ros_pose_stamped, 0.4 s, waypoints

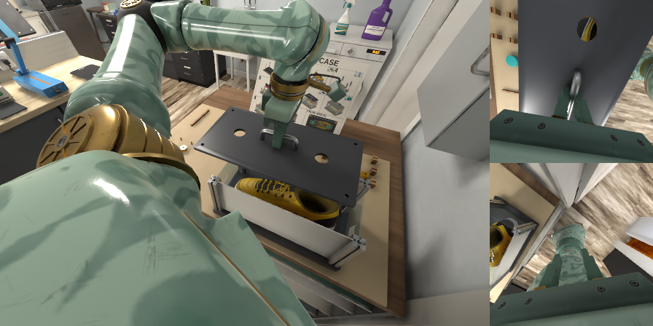R 263 -121 1187, 0 0 -100, -17 -99 1, 38. L 341 300 1110, 1 1 -100, -86 -51 -1, 12. Base. Head 57 49. Camera 95 66 1411, 35 55 -76, 84 -54 0
right_pose: {position: {x: 0.2625, y: -0.1212, z: 1.1866}, orientation: {x: 0.996, y: -0.084, z: -0.002, w: 0.003}}
right_gripper: {position: 0.0378}
left_pose: {position: {x: 0.3413, y: 0.3000, z: 1.1097}, orientation: {x: -0.870, y: 0.493, z: -0.003, w: 0.005}}
left_gripper: {position: 0.0117}
base: {forward: 0.0000, left: 0.0000, turn_left: 0.000}
head: {pan: 0.999, tilt: 0.861}

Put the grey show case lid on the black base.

right_pose: {position: {x: 0.2623, y: -0.1214, z: 1.1866}, orientation: {x: 0.996, y: -0.084, z: -0.002, w: 0.002}}
left_pose: {position: {x: 0.3320, y: 0.2349, z: 1.0945}, orientation: {x: -0.869, y: 0.495, z: -0.002, w: 0.001}}
left_gripper: {position: 0.0000}
base: {forward: 0.0001, left: 0.0000, turn_left: 0.000}
head: {pan: 0.997, tilt: 0.861}
